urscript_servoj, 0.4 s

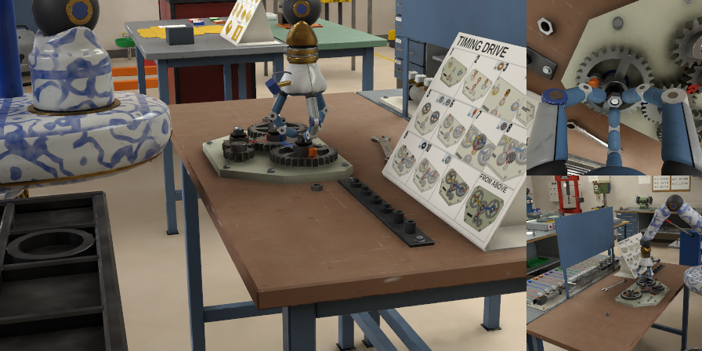R joints -26 41 -23 111 28 33 -111, 492 55 66, 0 0 -100, -10 100 0, 26, tips 0 -21 133, 18 10 132, -19 11 133. Torso joints 578. Base. Camera 71 -1472 452, 21 94 -28, 97 -22 -3
servoj([-0.4506, 0.7220, -0.4037, 1.9319, 0.4868, 0.5821, -1.9422])
rq_move(208)
set_thumb([0.000, -0.021, 0.133])
set_index([0.018, 0.010, 0.132])
set_middle([-0.019, 0.011, 0.133])
set_torso([0.578])
set_base([0.000, 0.000, 0.0000])

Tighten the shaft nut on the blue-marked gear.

servoj([-0.2909, 0.6862, -0.2008, 1.9351, 0.2434, 0.5388, -2.5298])
rq_move(222)
set_thumb([0.000, -0.016, 0.133])
set_index([0.014, 0.008, 0.132])
set_middle([-0.015, 0.009, 0.133])
